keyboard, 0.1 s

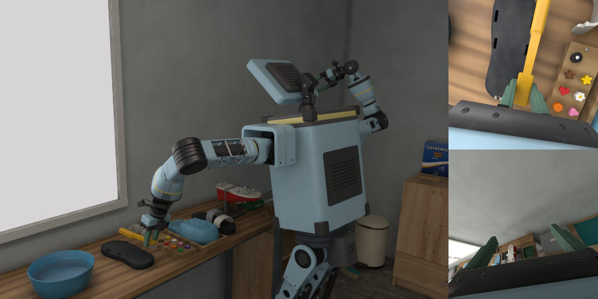R 494 98 2062, -76 49 42, 62 38 68, 110. L -283 678 1365, -27 96 5, 62 14 78, 28. Base. Camera 1544, 0 22 98, 100 -1 0

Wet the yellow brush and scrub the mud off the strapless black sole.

L> d1 w1 x27
